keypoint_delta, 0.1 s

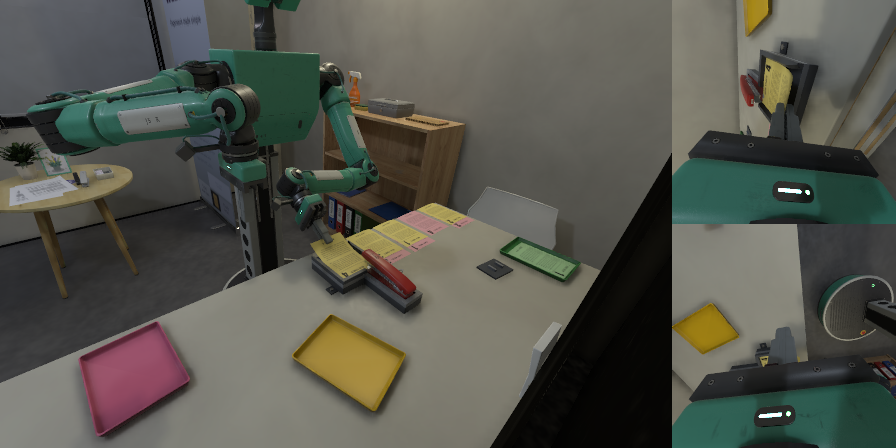R -171 291 549, 0 100 0, -64 0 77, 0. L -9 443 701, 54 52 -66, -33 85 41, 2. Base. Camera 1361, 2 49 87, 100 -4 0

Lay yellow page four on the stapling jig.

R500500500503500497497500504 L501498497501499500499506504 B500500500
